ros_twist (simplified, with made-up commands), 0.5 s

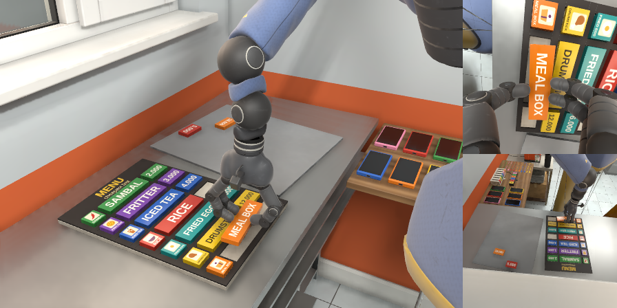R 234 -571 51, 4 -2 -100, 76 -65 5, 32, tips 0 -28 159, 15 26 160, -15 26 160. Base. Camera 494 177 661, -26 -83 -49, -95 30 0

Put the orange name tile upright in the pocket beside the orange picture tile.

twist: {linear: {x: 0.006, y: 0.024, z: -0.002}, angular: {x: -0.01, y: 0.00, z: -0.14}}
gripper: {position: 0.017}
thumb: {thumb_x: 0.000, thumb_y: 0.000, thumb_z: 0.000}
index: {index_x: 0.000, index_y: 0.000, index_z: 0.000}
middle: {middle_x: 0.000, middle_y: 0.000, middle_z: 0.000}
cmd_vel: {linear: {x: 0.000, y: 0.000}, angular: {z: 0.000}}
